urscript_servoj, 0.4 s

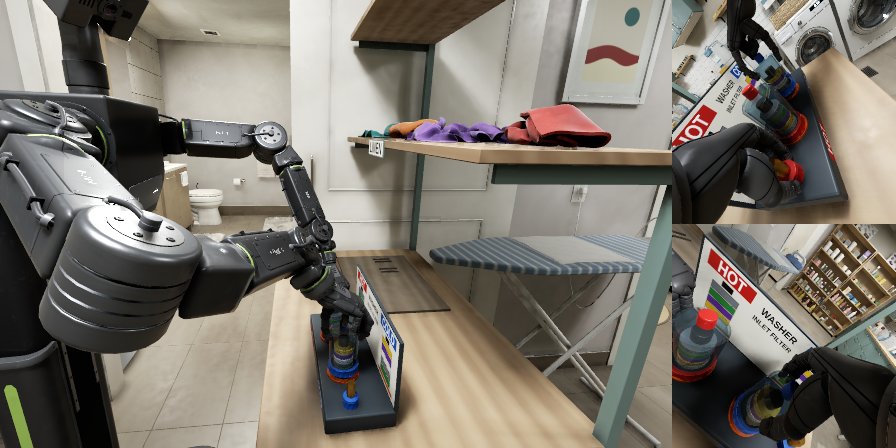R joints 63 55 -90 115 29 -64 78, 503 -200 123, 0 0 -100, 100 -4 0, 50, tips 13 7 105, 20 70 105, 6 70 105, -9 35 47, -18 35 43. L joints 94 8 -146 80 19 6 82, 515 -2 57, 0 0 -100, -33 94 0, 20, tips 13 -23 104, 20 -56 105, 5 -55 105, -9 -35 47, -18 -35 42. Torso joints 809. Base. Camera 366 -722 493, 21 94 -27, 98 -21 2
servoj([1.1034, 0.9640, -1.5713, 2.0067, 0.5044, -1.1216, 1.3535]) # right
rq_move(96) # right
set_thumb([0.013, 0.007, 0.105]) # right
set_index([0.020, 0.070, 0.105]) # right
set_middle([0.006, 0.070, 0.105]) # right
set_ring([-0.009, 0.035, 0.047]) # right
set_little([-0.018, 0.035, 0.043]) # right
servoj([1.6326, 0.1433, -2.5515, 1.3980, 0.3283, 0.1116, 1.4352]) # left
rq_move(192) # left
set_thumb([0.013, -0.023, 0.104]) # left
set_index([0.020, -0.056, 0.105]) # left
set_middle([0.005, -0.055, 0.105]) # left
set_ring([-0.009, -0.035, 0.047]) # left
set_little([-0.018, -0.035, 0.042]) # left
set_torso([0.809])
set_base([0.000, 0.000, 0.0000])

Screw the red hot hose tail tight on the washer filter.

servoj([1.2232, 1.0481, -1.6853, 1.9111, 0.8943, -0.6745, 0.5942]) # right
rq_move(79) # right
set_thumb([0.014, 0.005, 0.105]) # right
set_index([0.020, 0.073, 0.105]) # right
set_middle([0.005, 0.074, 0.105]) # right
set_ring([-0.008, 0.035, 0.047]) # right
servoj([1.5762, 0.2143, -2.3879, 1.5838, 0.4905, -0.4638, 1.6276]) # left
rq_move(175) # left
set_thumb([0.013, -0.020, 0.104]) # left
set_index([0.020, -0.059, 0.105]) # left
set_middle([0.005, -0.058, 0.105]) # left
set_ring([-0.008, -0.035, 0.047]) # left
set_torso([0.808])
set_base([0.000, 0.000, -0.0001])
